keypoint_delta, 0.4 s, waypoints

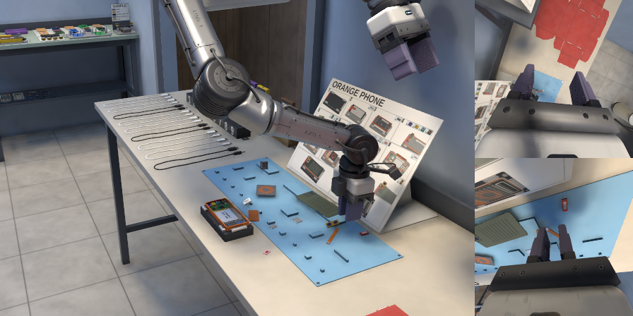R 263 592 1019, -1 100 1, 36 1 -93, 19. L 304 204 844, 37 83 -42, -76 1 -65, 63. Base. Camera 645, 0 41 91, 100 0 0

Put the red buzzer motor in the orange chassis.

R548507495503500498502499497 L500500500 B500500500
